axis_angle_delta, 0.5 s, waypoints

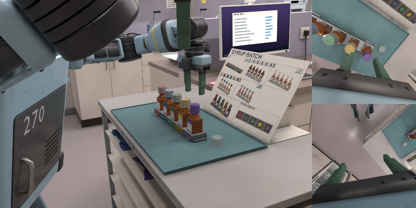R 425 -74 400, 0 0 -100, 0 100 0, 110. L 459 370 179, 1 -1 -100, 67 -74 1, 56. Base. Camera 425 -631 457, -10 95 -31, 100 9 -5

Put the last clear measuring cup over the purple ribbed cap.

right position: 0.1 0.0 0.0; rotation: 0.81 0.56 -0.16 0.1
left position: 6.7 -7.4 -6.1; rotation: 0.01 0.00 -1.00 42.1
base: 0.0 0.0 0.0
